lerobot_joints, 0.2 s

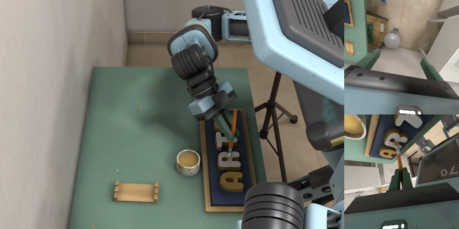R joints 108 29 -67 115 -61 80 131, 343 0 133, -51 51 -70, -71 -70 2, 9. L joints 35 123 19 94 125 -105 14, 395 477 330, 0 0 -100, 0 100 0, 110. Torso joints 299. Base. Camera 525 749 1016, -3 -68 -73, -100 2 2
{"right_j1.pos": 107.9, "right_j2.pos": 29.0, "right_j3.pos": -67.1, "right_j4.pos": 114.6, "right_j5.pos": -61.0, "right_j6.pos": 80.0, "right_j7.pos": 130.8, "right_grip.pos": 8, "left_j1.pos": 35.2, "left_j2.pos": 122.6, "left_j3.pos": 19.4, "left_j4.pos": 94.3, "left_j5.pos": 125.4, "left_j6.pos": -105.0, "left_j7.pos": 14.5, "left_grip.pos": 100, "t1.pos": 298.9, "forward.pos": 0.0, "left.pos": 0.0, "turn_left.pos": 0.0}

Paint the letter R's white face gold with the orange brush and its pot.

{"right_j1.pos": 107.5, "right_j2.pos": 30.3, "right_j3.pos": -66.9, "right_j4.pos": 116.6, "right_j5.pos": -61.1, "right_j6.pos": 79.4, "right_j7.pos": 131.2, "right_grip.pos": 0, "left_j1.pos": 35.2, "left_j2.pos": 122.7, "left_j3.pos": 19.4, "left_j4.pos": 94.3, "left_j5.pos": 125.5, "left_j6.pos": -105.0, "left_j7.pos": 14.5, "left_grip.pos": 100, "t1.pos": 298.9, "forward.pos": -0.1, "left.pos": 0.2, "turn_left.pos": 0.0}
